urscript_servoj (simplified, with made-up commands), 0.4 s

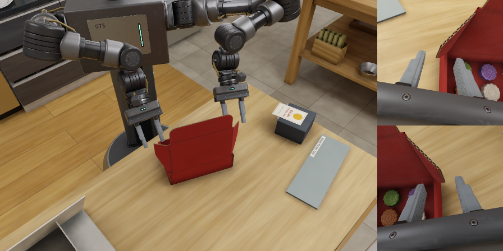R joints 114 -8 -110 106 -69 -31 10, 556 75 171, 71 20 -67, 27 -96 0, 46. L joints 122 60 -122 140 -64 -39 -15, 514 356 169, 73 2 -68, 3 -100 0, 46. Torso joints 657. Base. Camera 1230 106 938, -68 9 -73, 16 99 -3
right: servoj([1.9869, -0.1399, -1.9166, 1.8572, -1.1956, -0.5415, 0.1710])
right: rq_move(148)
left: servoj([2.1210, 1.0416, -2.1310, 2.4373, -1.1220, -0.6845, -0.2635])
left: rq_move(149)
set_torso([0.657])
set_base([0.000, 0.000, 0.0000])

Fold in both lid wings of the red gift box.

right: servoj([1.8826, 0.1918, -1.8958, 1.9061, -0.8606, -0.5490, -0.4706])
left: servoj([2.0440, 1.3882, -2.0381, 2.2084, -0.7881, -0.3494, -1.1050])
set_base([0.000, 0.000, -0.0001])
